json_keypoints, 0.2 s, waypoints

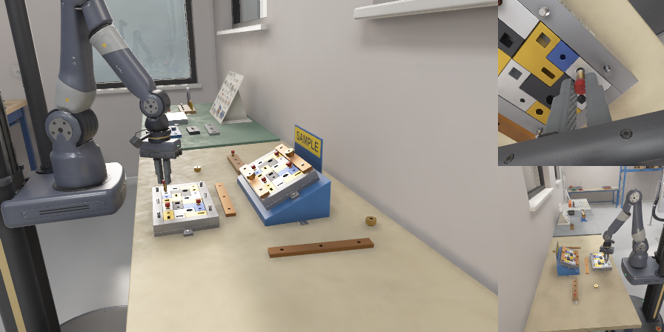R 299 -80 76, 1 0 -100, -87 50 0, 12. Base. Camera 296 -1137 457, 23 92 -32, 97 -25 -3
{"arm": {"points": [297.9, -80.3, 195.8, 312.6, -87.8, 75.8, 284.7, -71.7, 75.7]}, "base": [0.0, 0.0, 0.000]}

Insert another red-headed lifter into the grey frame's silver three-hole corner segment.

{"arm": {"points": [299.5, -80.1, 194.6, 308.9, -84.7, 74.6, 291.4, -74.6, 74.6]}, "base": [0.0, 0.1, 0.000]}
